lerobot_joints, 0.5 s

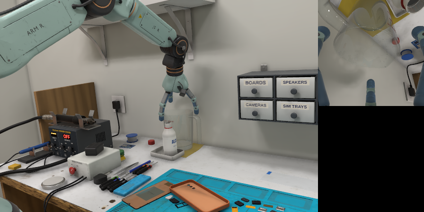R joints 4 47 62 19 50 -124, 692 16 940, 27 23 -94, -35 93 13, 138, tips 0 -77 147, 67 38 147, -67 38 147. Torso joints 270. Camera -174 -573 1147, 78 60 -18, 60 -80 -9
{"j1.pos": 3.7, "j2.pos": 46.7, "j3.pos": 62.2, "j4.pos": 19.4, "j5.pos": 49.5, "j6.pos": -124.0, "grip.pos": 97, "thumb_x.pos": 0.0, "thumb_y.pos": -77.3, "thumb_z.pos": 146.9, "index_x.pos": 66.8, "index_y.pos": 38.2, "index_z.pos": 146.8, "middle_x.pos": -66.9, "middle_y.pos": 37.9, "middle_z.pos": 146.7, "t1.pos": 270.4}

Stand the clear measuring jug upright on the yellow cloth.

{"j1.pos": 5.6, "j2.pos": 32.0, "j3.pos": 85.6, "j4.pos": 23.2, "j5.pos": 42.3, "j6.pos": -130.6, "grip.pos": 97, "thumb_x.pos": 0.0, "thumb_y.pos": -77.2, "thumb_z.pos": 146.9, "index_x.pos": 66.6, "index_y.pos": 38.0, "index_z.pos": 146.8, "middle_x.pos": -67.1, "middle_y.pos": 37.9, "middle_z.pos": 146.7, "t1.pos": 270.4}
